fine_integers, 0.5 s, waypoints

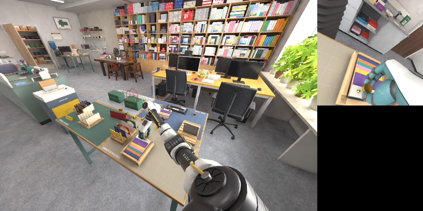R 488 -379 106, 0 0 -100, 0 100 0, 15, tips 16 29 125, 24 58 126, 6 61 125, -10 43 56, -22 42 51. Base. Head -46 32. Camera 57 -69 712, 59 -60 -54, -72 -70 0
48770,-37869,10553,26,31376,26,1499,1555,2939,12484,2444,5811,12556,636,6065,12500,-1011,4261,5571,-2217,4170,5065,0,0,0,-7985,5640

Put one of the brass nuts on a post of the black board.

48057,-38284,9153,25,31361,29,59,1737,4437,12079,2237,4988,12282,601,5536,12301,-1056,4209,5635,-2169,4176,5091,-39,-10,-2,-7959,5642
